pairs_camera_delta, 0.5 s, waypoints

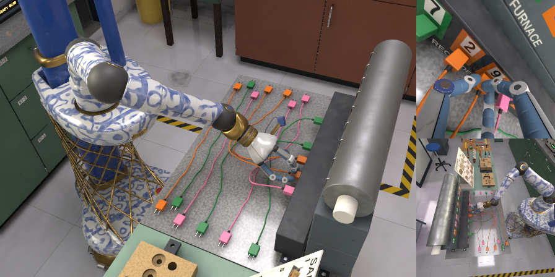R 239 92 1133, 80 60 9, -29 50 -82, 9, tips 0 -17 146, 2 0 139, -12 14 146. Base. Camera 1754, -6 -68 -73

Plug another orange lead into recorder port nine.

position x=+0 y=+1 z=+0 rotation rx=+0.0 ry=+0.3 rz=-0.1 grip=+8 thumb thumb_x=+0 thumb_y=-4 thumb_z=+0 index index_x=+4 index_y=+3 index_z=+0 middle middle_x=-4 middle_y=+2 middle_z=-1 | base forward=+0 left=+0 turn_left=+0.0
